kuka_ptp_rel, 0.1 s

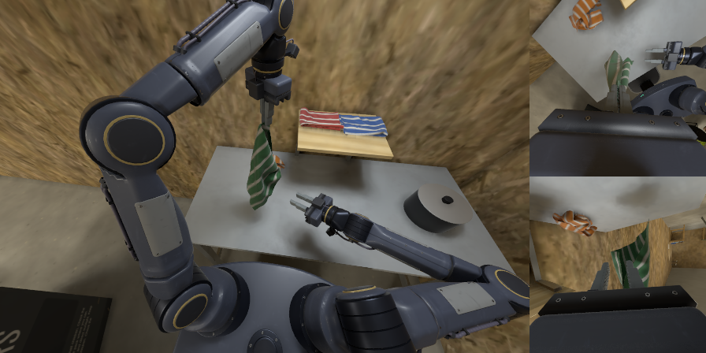R joints 72 77 70 136 44 -16 -146, 409 -62 201, 52 80 -31, -84 55 1, 30. L joints -31 31 4 54 -19 106 171, 468 63 502, 0 1 -100, -64 -77 -1, 3. Torso joints 584. Base. Head 8 52. Camera 47 9 791, 61 9 -79, 14 -99 0

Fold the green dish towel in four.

R: PTP_REL {A1 -2.04, A2 2.50, A3 0.80, A4 -0.99, A5 0.07, A6 -2.48, A7 -0.50}
L: PTP_REL {A1 0.00, A2 -0.03, A3 0.00, A4 0.08, A5 0.00, A6 -0.05, A7 0.02}
L: GRIP(0.2)
